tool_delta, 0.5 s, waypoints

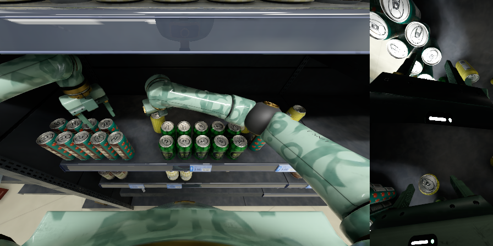R -114 381 394, -23 83 51, 91 0 41, 90. L -318 349 314, 0 100 0, 71 0 71, 71. Base. Head 0 50. Camera 525, 0 77 64, 100 0 0

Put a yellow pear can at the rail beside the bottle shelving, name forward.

R505486504501502500500 L499500500 B500500500 E499500
